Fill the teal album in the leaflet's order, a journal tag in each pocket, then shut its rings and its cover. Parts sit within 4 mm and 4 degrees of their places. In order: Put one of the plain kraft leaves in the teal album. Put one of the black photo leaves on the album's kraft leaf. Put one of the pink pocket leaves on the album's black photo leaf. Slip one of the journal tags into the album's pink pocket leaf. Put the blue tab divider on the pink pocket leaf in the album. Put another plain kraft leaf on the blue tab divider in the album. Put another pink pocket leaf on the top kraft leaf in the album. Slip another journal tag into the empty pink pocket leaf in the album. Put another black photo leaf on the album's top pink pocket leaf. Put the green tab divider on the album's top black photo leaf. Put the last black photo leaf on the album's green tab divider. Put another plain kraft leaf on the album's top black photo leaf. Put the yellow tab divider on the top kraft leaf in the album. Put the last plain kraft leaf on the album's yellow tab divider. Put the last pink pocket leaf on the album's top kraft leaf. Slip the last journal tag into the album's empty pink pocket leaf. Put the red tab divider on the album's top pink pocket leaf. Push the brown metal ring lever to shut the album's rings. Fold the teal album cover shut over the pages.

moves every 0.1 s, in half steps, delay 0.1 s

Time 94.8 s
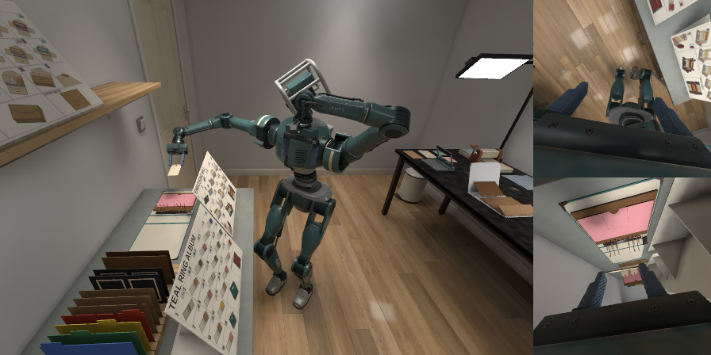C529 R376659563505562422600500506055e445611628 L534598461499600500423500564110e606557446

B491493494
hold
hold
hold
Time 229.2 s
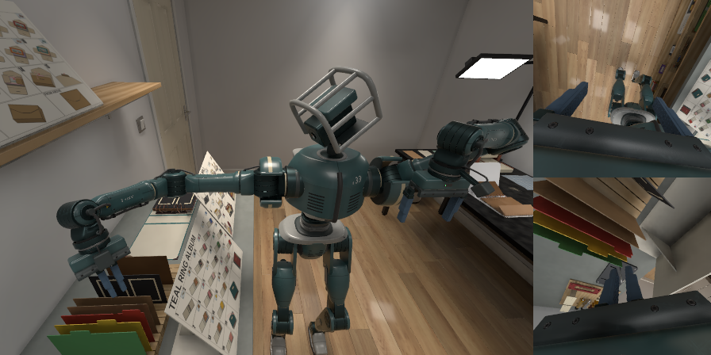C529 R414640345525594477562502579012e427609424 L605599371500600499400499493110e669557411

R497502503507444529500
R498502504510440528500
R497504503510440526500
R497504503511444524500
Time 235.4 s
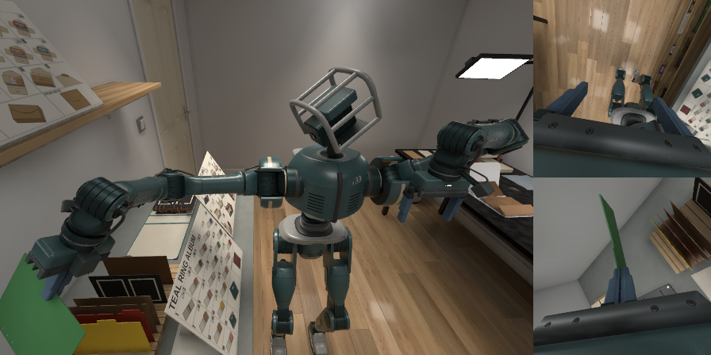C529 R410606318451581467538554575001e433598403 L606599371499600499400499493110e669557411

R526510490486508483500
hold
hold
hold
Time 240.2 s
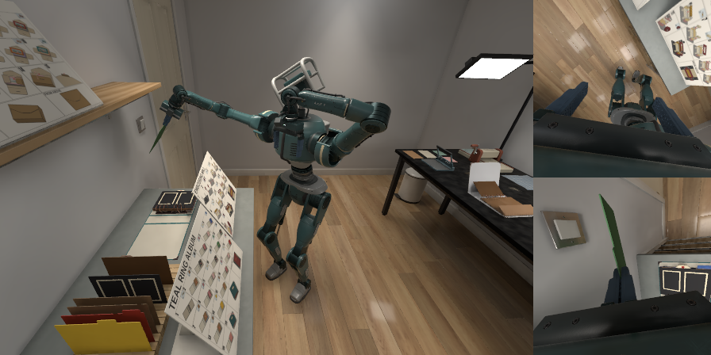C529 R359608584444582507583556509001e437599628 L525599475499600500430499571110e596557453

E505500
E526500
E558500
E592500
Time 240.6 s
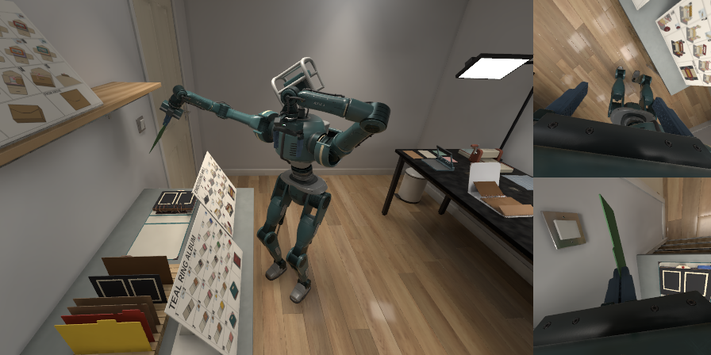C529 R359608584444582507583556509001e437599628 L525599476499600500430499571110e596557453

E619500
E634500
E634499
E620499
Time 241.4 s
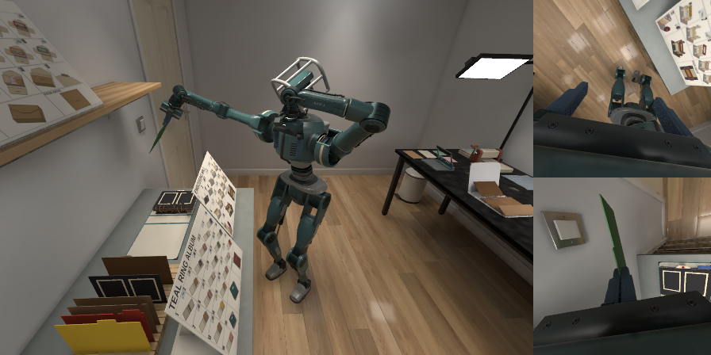C529 R359608584444582507583556509001e437599628 L525599476499600500430499571110e596557453

hold
hold
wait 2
R503508495492504498500
R505518487480510496500
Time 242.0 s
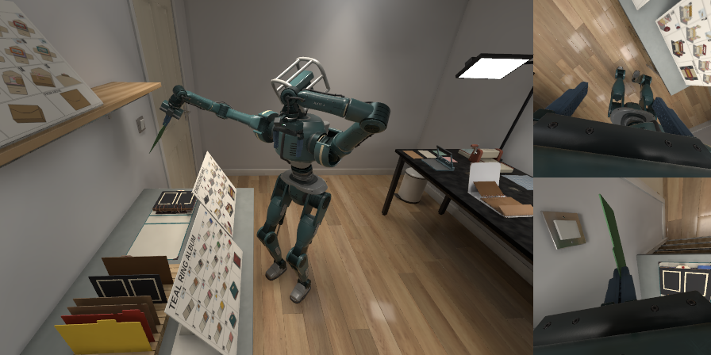C529 R359608584444582506583556509001e437599628 L525599476499600500430499571110e596557453

R510532478463518493500
R513542468450522491500
R516548463443526487500
R517550461443528482500
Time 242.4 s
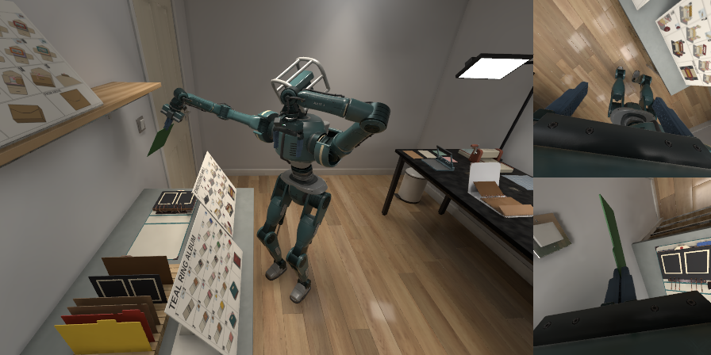C529 R362616579449585488585549482001e439603633 L525599476499600500430499571110e596557453

R519550462444528478500
R520550461443528475500
R520548461443528471500
R519548462448526466500
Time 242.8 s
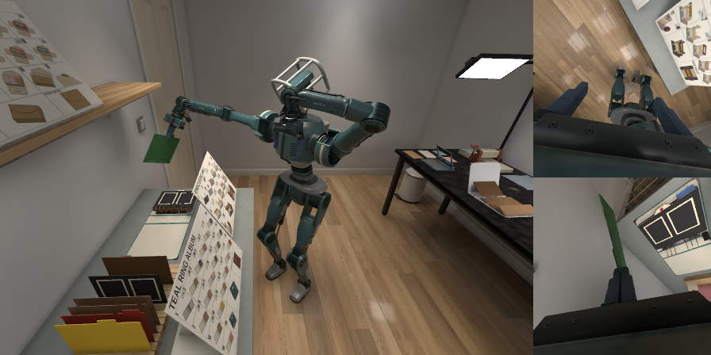C529 R366627570458583462584519449001e443607638 L525599476499600500430499571110e596557453

R519548462450526463500
R518546464451524461500
R519546462451522457500
R519546465455520454500
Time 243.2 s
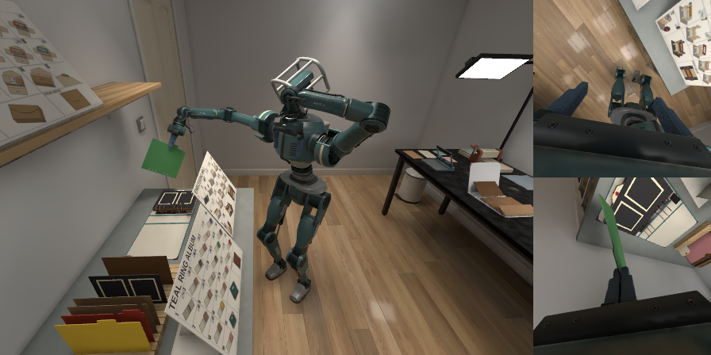C529 R370637562472574438571473435001e445609641 L525599476499600500430499571110e596557453

R519552465457518453500
R519560465459518450500
R520574463461514446500
R519584465463510447500
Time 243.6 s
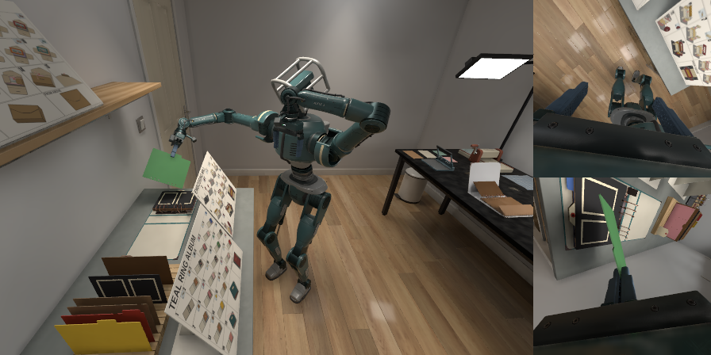C529 R374649554487558420544431443001e443611639 L525599476499600500430499571110e596557453

R517588469467508448500
R517584473473508450500e473528458
R514564478478506461500
R509540484484502475500
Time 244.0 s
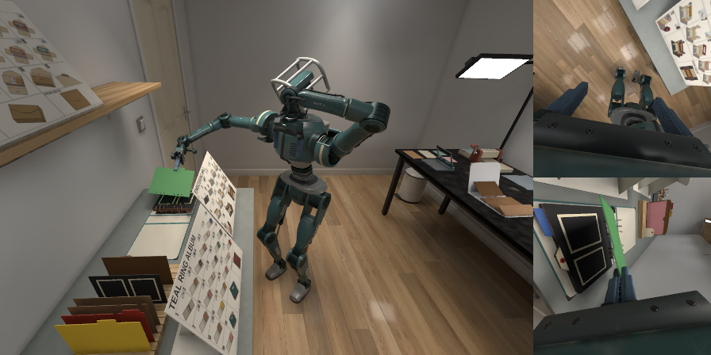C529 R378668548501541409510409459001e438617630 L525599476499600500430499571110e596557453

R504520493493500487500
hold
hold
hold
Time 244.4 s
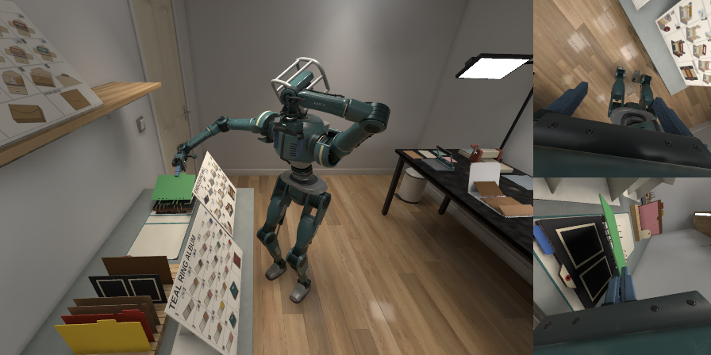C529 R378672547504537407502407463001e437619628 L525599476499600500430499571110e596557454

R501504498
R503508495
R502514492
R500518491
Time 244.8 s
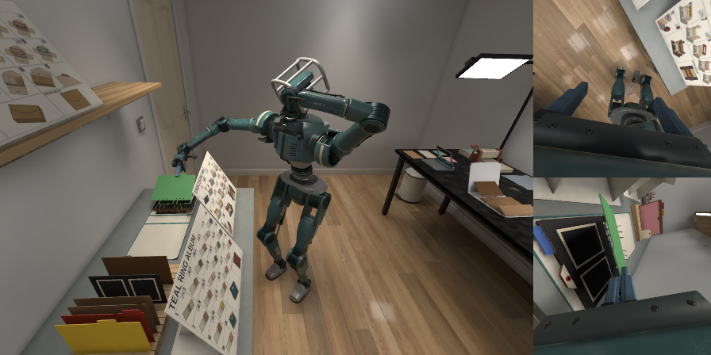C529 R379673546504537407502407463001e436620627 L525599476499600500430499571110e596557454

R500520491
R501518494
R500518496
R499520497
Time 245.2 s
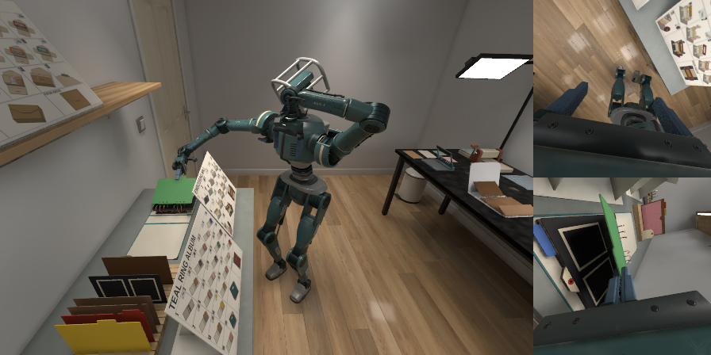C529 R379677544504537407502407463001e436622625 L525599476499600500430499571110e596557454

R501522498
R500522500
R499518502
R500514500
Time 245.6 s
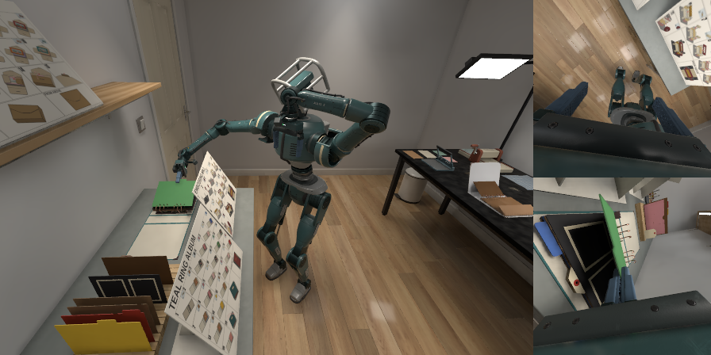C529 R379682544504537407502407463001e435624623 L525599476499600500430499571110e596557454

hold
hold
hold
R500500500500500500512
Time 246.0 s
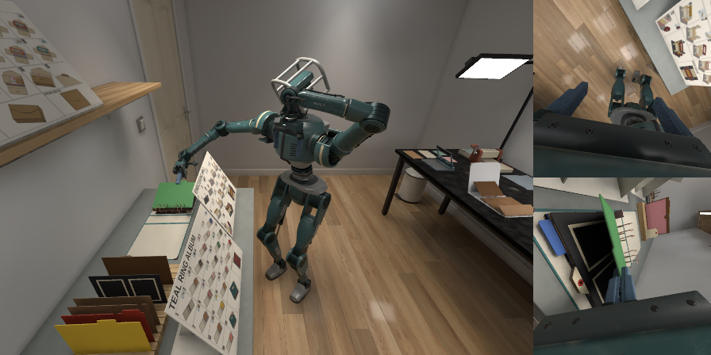C529 R379683544504537407502407463001e435625623 L525599476499600500430499571110e596557454

hold
hold
hold
R501504503
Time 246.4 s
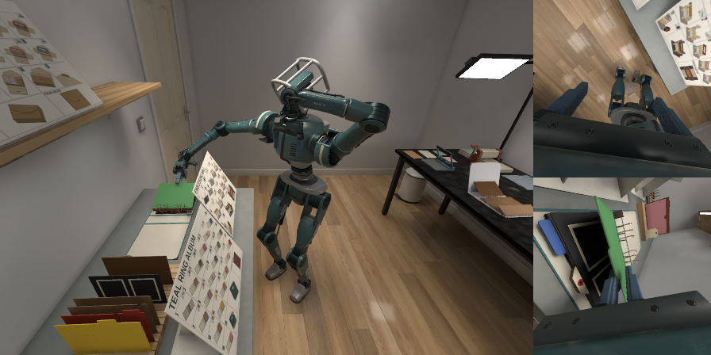C529 R379683544504537407502407463013e435625623 L525599476499600500430499571110e596557454

R501512503503500499500
R500522504507500499500
R500534509511500501500
R499536518512500502500
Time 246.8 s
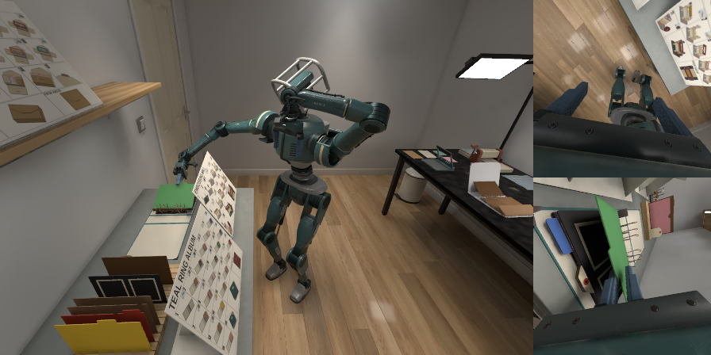C529 R379688545504541409502409459013e435626622 L525599476499600500430499571110e596557454

R499528527511500501500
R497516537
R498506545503500499500
R498490545
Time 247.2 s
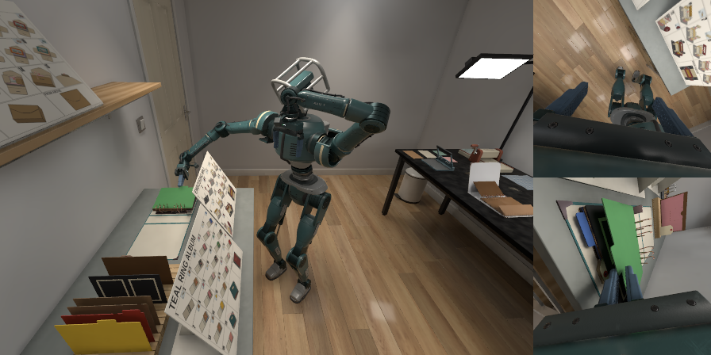C529 R378692553504546411503411455013e436626623 L525599476499600500430499571110e596557454

R499470538
R499450527501500503500
R500436516503498504500
R501432510506494510500
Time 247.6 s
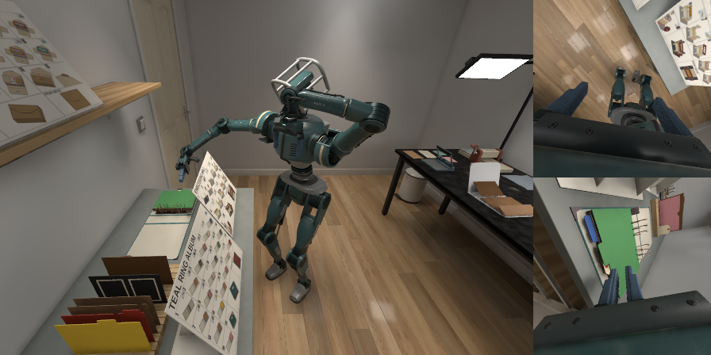C529 R378682559504547412504412453013e438620630 L525599476499600500430499571110e596557454

R501440510509486521500
R502454513514478533500
R503466515520470543500
R502472517524466548500
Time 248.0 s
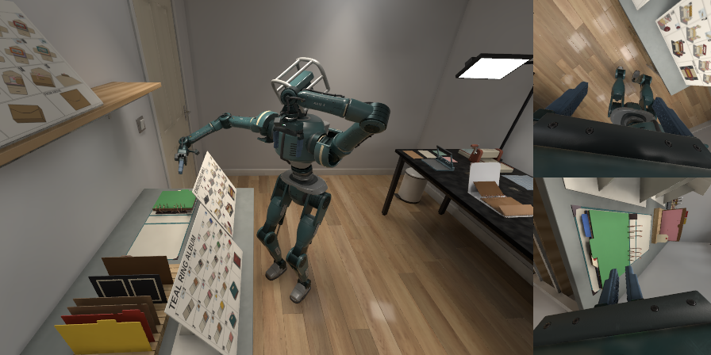C529 R379672562504556418531421447013e441615636 L525599476499600500430500571110e596557454

R503474520524462548500
R504474518523460545500
R503474520524460543500
R503474520522456542500
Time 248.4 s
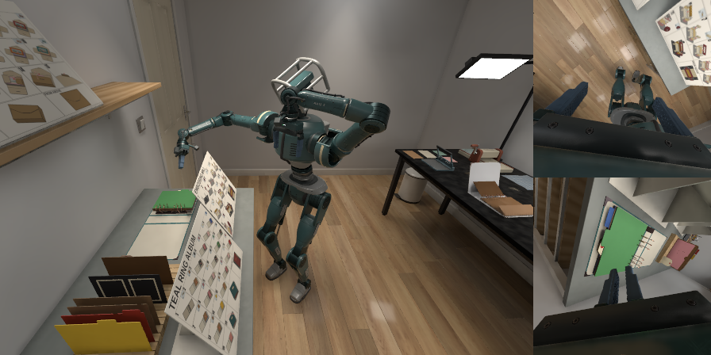C529 R379666566504572431570449450013e443612638 L525599476499600500430500571110e596557454

R504474518522454539500
R504474518524454536500
R503472520524452534500
R501472519524450531500
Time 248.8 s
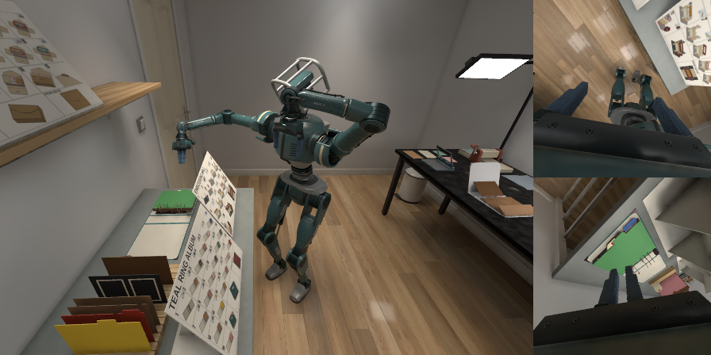C529 R380660570503584446594479473013e443611639 L525599476499600500430500571110e596557454

R501472519525448530500e493488492
R503472520524446527500e492488489
R503472520525446525500e493490487
R503472520524444523500e492494486
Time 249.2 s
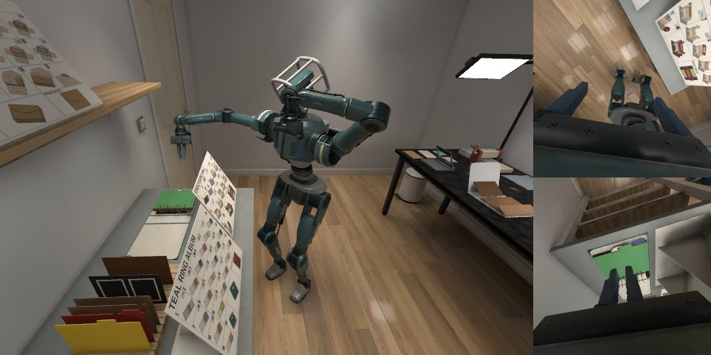C529 R380654575502593463599502511013e441609637 L525599476499600500430499571110e596556453

R503470520524444518500e491492483
R503472520525444516500e490490481
R503470520524442514500
R503470520525442509500
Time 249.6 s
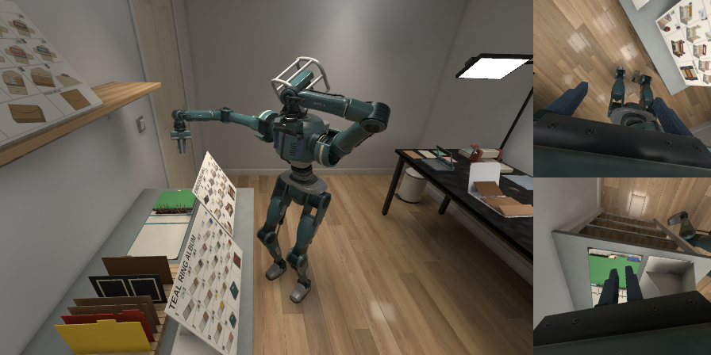C529 R381647579501598482585509552013e439607634 L525599476499600500430499571110e596557453

R503472520524444506500
R503478515519454506500
R501482510513468505500
R501490507508482502500
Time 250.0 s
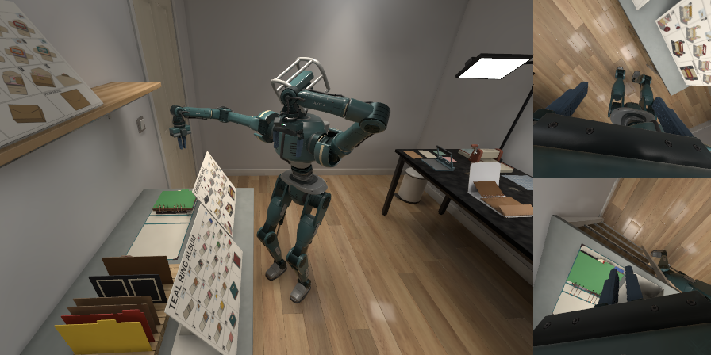C529 R381642582500600497562503579013e438605631 L525599476499600500430499571110e596557453

hold
hold
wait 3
R499500497
hold
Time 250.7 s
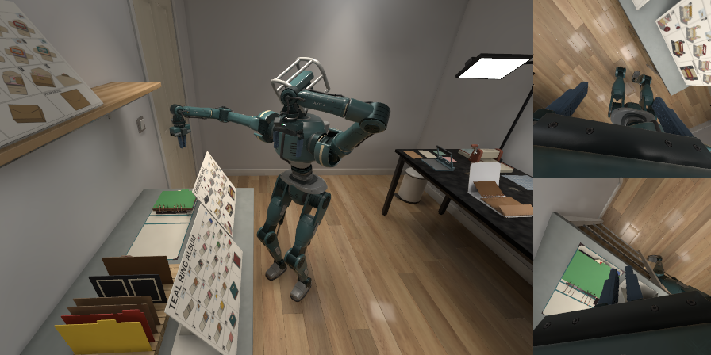C529 R381642583500600498559502580013e437605630 L525599476499600500430499571110e596557453

hold
hold
B502502504
B508508514
B517516528
